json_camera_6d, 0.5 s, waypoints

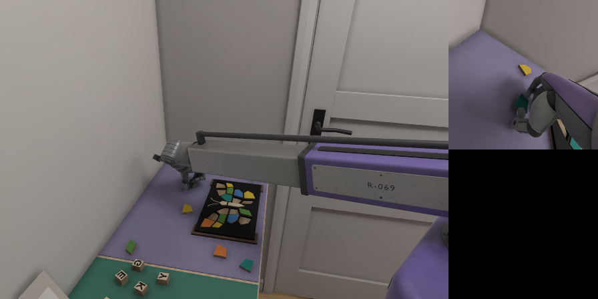R -125 137 1110, -3 88 47, 48 -41 78, 9, tips 17 28 103, 18 68 104, 6 35 85, -9 31 77, -18 32 68. Base. Camera 650, 2 -88 -47
{"arm": {"position": [-0.125, 0.137, 1.110], "rotation": [-0.877, -0.249, 0.411, 0.480, -0.405, 0.778], "gripper": 0.009, "thumb": [0.017, 0.028, 0.103], "index": [0.018, 0.068, 0.104], "middle": [0.006, 0.035, 0.085], "ring": [-0.009, 0.031, 0.077], "little": [-0.018, 0.032, 0.068]}, "base": [0.000, 0.000, 0.000]}

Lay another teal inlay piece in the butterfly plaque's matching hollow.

{"arm": {"position": [-0.125, 0.134, 1.108], "rotation": [-0.877, -0.248, 0.411, 0.480, -0.405, 0.778], "gripper": 0.000, "thumb": [0.018, 0.033, 0.102], "index": [0.019, 0.062, 0.103], "middle": [0.006, 0.032, 0.077], "ring": [-0.008, 0.029, 0.070], "little": [-0.016, 0.031, 0.060]}, "base": [0.000, 0.000, 0.000]}
